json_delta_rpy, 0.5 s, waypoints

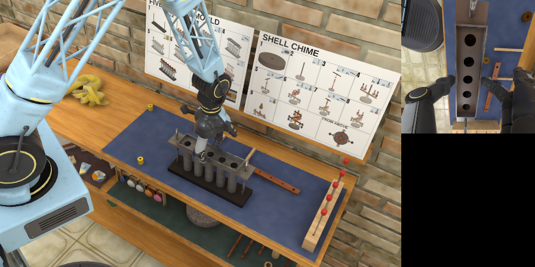R 603 -20 168, 2 1 -100, 92 39 2, 54, tips 0 -40 176, 30 105 172, 0 37 178, -30 108 170. Camera 79 -702 1078, 42 58 -70, 82 -57 1

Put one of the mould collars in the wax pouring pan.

{"arm": {"position": {"x": -21.4, "y": 47.8, "z": 47.9}, "rotation": {"roll": 0.1, "pitch": 0.0, "yaw": 0.5}, "grip": 0.43, "thumb": {"thumb_x": 0.0, "thumb_y": -5.9, "thumb_z": 0.0}, "index": {"index_x": 0.0, "index_y": 13.6, "index_z": -10.2}, "middle": {"middle_x": 0.0, "middle_y": 6.4, "middle_z": 0.1}, "ring": {"ring_x": 0.0, "ring_y": 14.1, "ring_z": -10.9}}}
